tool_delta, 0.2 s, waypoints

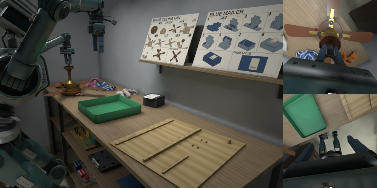R -217 54 1040, 0 100 0, 43 0 -90, 110. L -609 200 1699, 1 100 0, -93 0 36, 25. Base. Camera 477, 0 26 96, 100 -1 0

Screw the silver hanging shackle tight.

R500500500 L500500500500500560475 B500500500
